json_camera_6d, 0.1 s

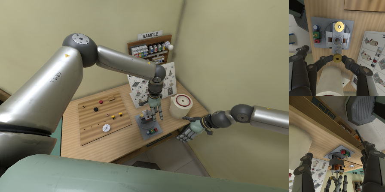R 244 203 639, -44 42 79, -36 72 -59, 126, tips 0 -76 145, 23 74 147, 0 74 147, -23 74 146. L 55 88 685, 0 62 79, -39 -73 57, 18, tips 0 20 144, 23 -78 145, 0 -16 145, -23 -89 140. Base. Head 7 51. Camera 1573, 0 -63 -78
{"right": {"position": [0.244, 0.203, 0.639], "rotation": [0.821, 0.546, 0.167, -0.360, 0.723, -0.589], "gripper": 0.126, "thumb": [0.000, -0.076, 0.145], "index": [0.023, 0.074, 0.147], "middle": [0.000, 0.074, 0.147], "ring": [-0.023, 0.074, 0.146]}, "left": {"position": [0.055, 0.088, 0.685], "rotation": [-0.921, 0.305, -0.243, -0.390, -0.726, 0.567], "gripper": 0.018, "thumb": [0.000, 0.020, 0.144], "index": [0.023, -0.078, 0.145], "middle": [0.000, -0.016, 0.145], "ring": [-0.023, -0.089, 0.140]}, "base": [0.000, 0.000, 0.000], "head": [0.115, 0.890]}

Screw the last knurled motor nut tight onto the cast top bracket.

{"right": {"position": [0.244, 0.203, 0.639], "rotation": [0.822, 0.545, 0.166, -0.360, 0.723, -0.589], "gripper": 0.126, "thumb": [0.000, -0.076, 0.145], "index": [0.023, 0.074, 0.147], "middle": [0.000, 0.074, 0.146], "ring": [-0.023, 0.074, 0.146]}, "left": {"position": [0.054, 0.088, 0.685], "rotation": [-0.921, 0.306, -0.242, -0.390, -0.725, 0.567], "gripper": 0.003, "thumb": [0.000, 0.010, 0.140], "index": [0.023, -0.079, 0.144], "middle": [0.000, 0.000, 0.139], "ring": [-0.023, -0.089, 0.141]}, "base": [0.000, 0.000, 0.000], "head": [0.115, 0.890]}
